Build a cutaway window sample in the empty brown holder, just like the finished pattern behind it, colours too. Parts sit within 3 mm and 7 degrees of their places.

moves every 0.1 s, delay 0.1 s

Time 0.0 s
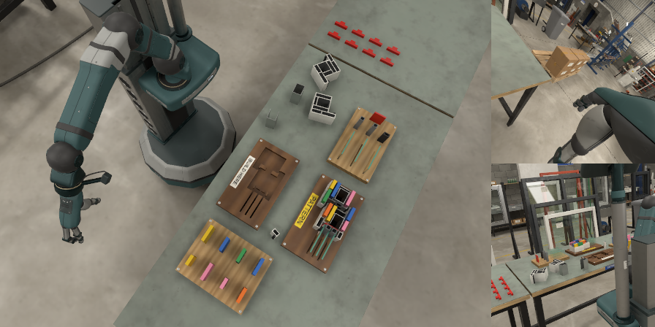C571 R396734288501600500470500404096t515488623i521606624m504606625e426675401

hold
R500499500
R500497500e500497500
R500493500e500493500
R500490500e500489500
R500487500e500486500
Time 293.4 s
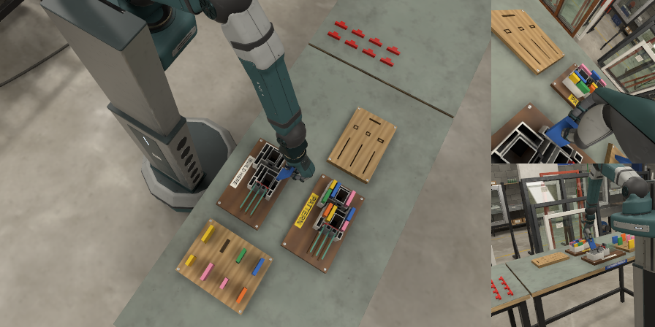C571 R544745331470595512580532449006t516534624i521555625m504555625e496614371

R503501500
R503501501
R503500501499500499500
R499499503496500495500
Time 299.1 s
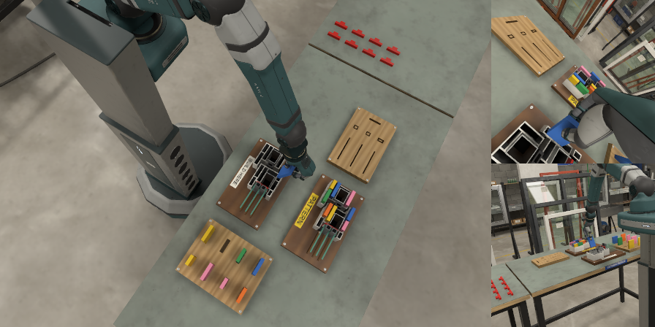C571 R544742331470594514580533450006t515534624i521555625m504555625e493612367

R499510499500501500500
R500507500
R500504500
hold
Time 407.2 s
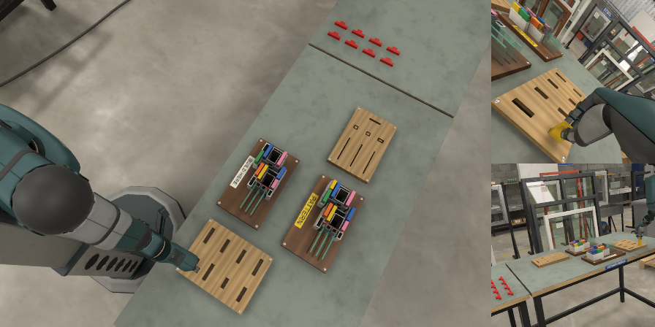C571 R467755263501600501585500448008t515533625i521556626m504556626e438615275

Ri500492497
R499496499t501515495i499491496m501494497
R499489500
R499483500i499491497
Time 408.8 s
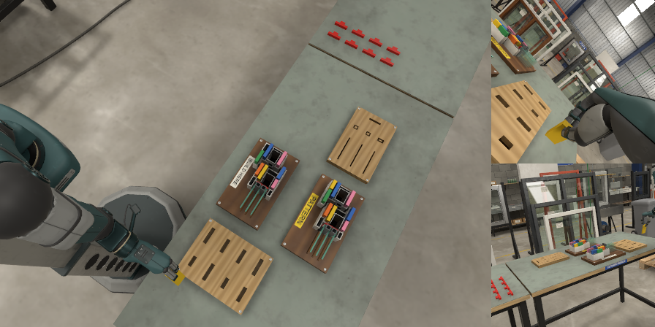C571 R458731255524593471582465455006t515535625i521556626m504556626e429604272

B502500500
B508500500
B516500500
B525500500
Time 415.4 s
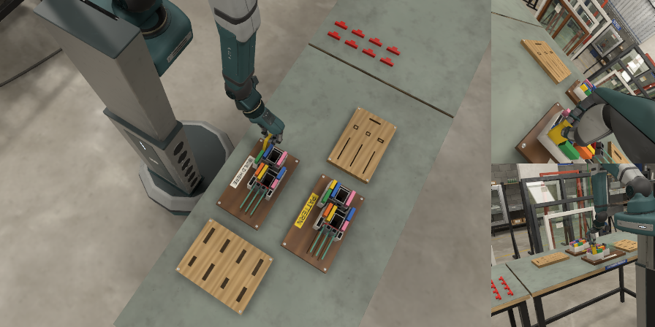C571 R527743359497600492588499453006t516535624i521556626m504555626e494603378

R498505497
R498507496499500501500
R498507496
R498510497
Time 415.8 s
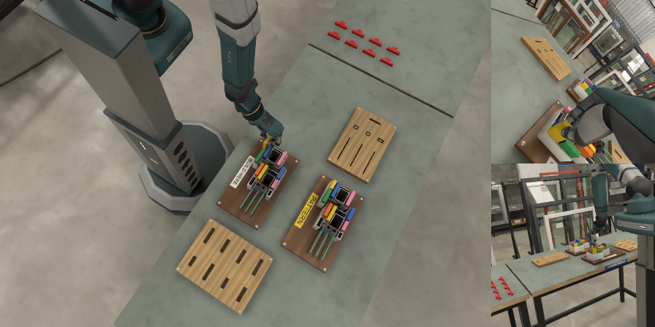C571 R526745357496600491588499453006t516535624i521556625m504556626e494605377

R499513498
R500512499
R499509500
R499505500
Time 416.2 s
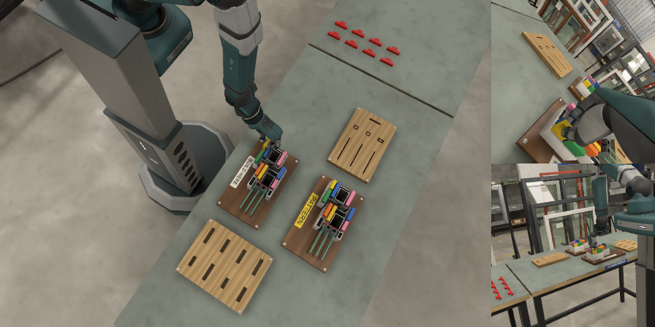C571 R526750357496600491588499452006t516535624i521556625m504556626e497609375

hold
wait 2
Rt500507498i500495498m500497499
Rt500501500i500499500m500499500
Rt500498500i500502500m500502500
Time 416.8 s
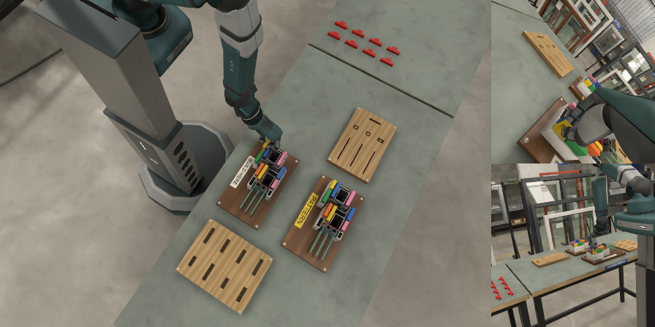C571 R526751357496600491588499452006t516535624i521556625m504556626e497610375

Rt500496500i500504500m500504500
Rt500495499i500507499m500508499
Ri500506500
Rt500499500i500503500m500503499
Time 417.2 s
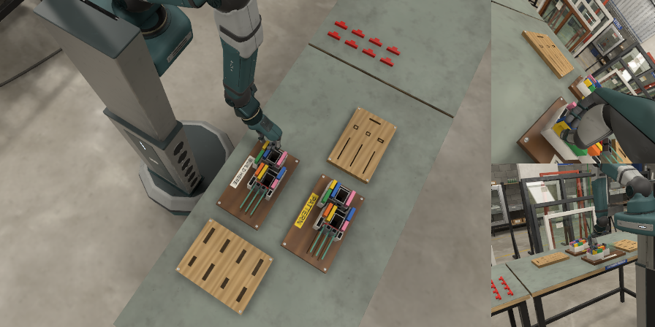C571 R526751357496600491588499452016t516530624i521562625m504562626e497610375

hold
R500496500
R500489500t499501500
R500480500500500499500
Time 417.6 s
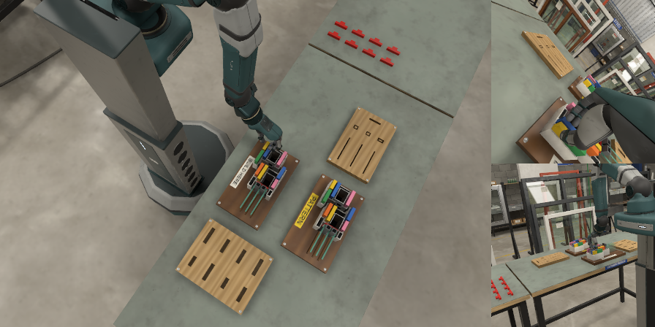C571 R526750357496600491588499452018t516530624i521563625m504563625e497610375

R500471501
R500464502498501496500
R499458505496502491500
R500454506495502488500
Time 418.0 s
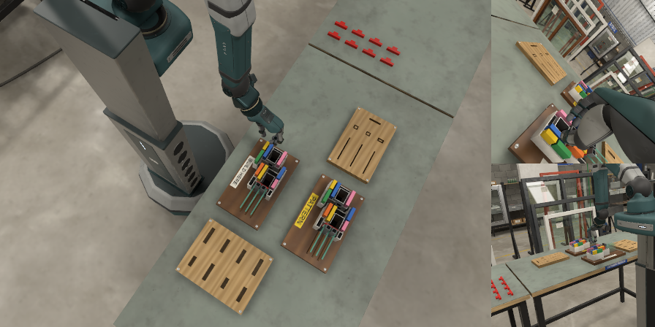C571 R526736357501599489587493452018t515530624i521563625m504563625e491599379

R502453505495502487500
R502464504496502489500
R501483502
hold
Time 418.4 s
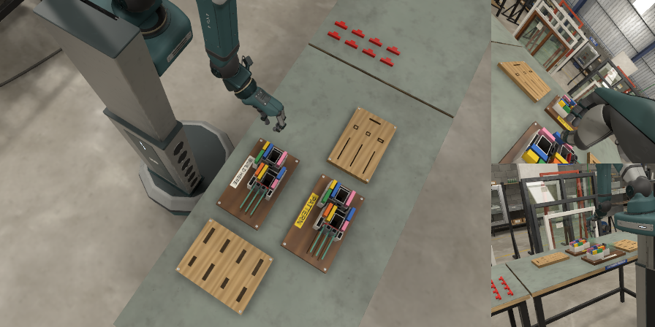C571 R527719359517597482583476450018t515530624i521563625m504563625e482588387

hold
hold
hold
hold
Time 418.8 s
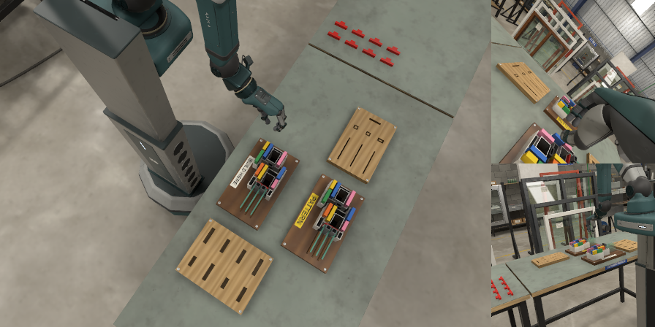C571 R527719359517597482583476450018t515530624i521563625m504563625e481587387

hold
hold
hold
hold
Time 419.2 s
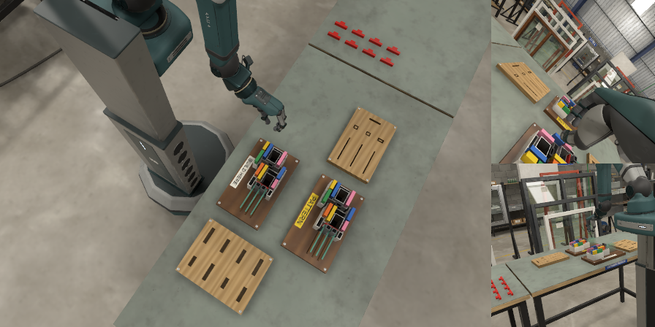C571 R527719359517597482583476450018t515530624i521563625m504563625e481587387

hold
hold
hold
hold
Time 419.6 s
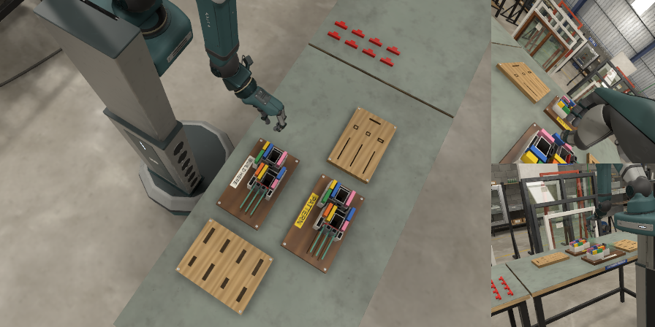C571 R527719359517597482583476450018t515530624i521563625m504563625e481587387

hold
hold
hold
hold
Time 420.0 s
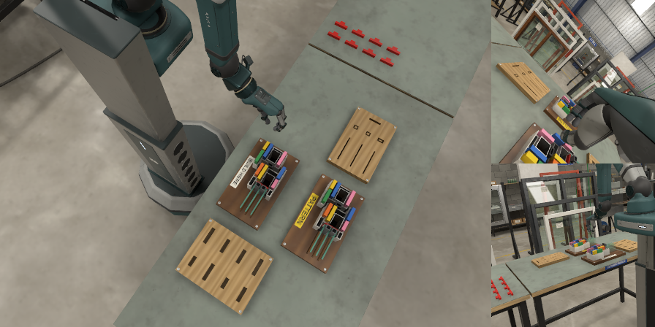C571 R527719359517597482583476450018t515530624i521563625m504563625e481587387

done
